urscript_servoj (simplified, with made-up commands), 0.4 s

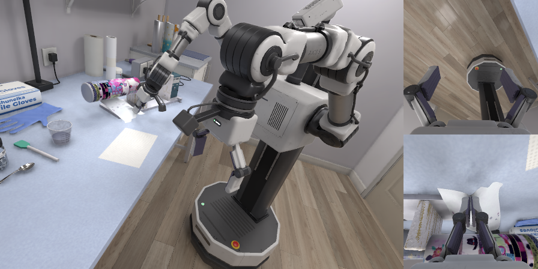R joints 139 5 109 -62 -32 116, 570 -364 48, 20 -42 -89, 91 42 0, 1. L joints 134 0 53 0 -81 0, 680 248 233, 0 0 -100, 0 -100 0, 96. Torso joints 522. Camera 931 453 485, -61 -63 -49, -78 58 23
right: servoj([2.4299, 0.0791, 1.8956, -1.0784, -0.5499, 2.0214])
right: rq_move(251)
left: servoj([2.3355, 0.0004, 0.9168, 0.0003, -1.4162, -0.0009])
left: rq_move(0)
set_torso([0.522])

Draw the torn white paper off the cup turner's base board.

right: servoj([2.4911, -0.0815, 1.8628, -0.5177, -0.4801, 1.4194])
right: rq_move(255)
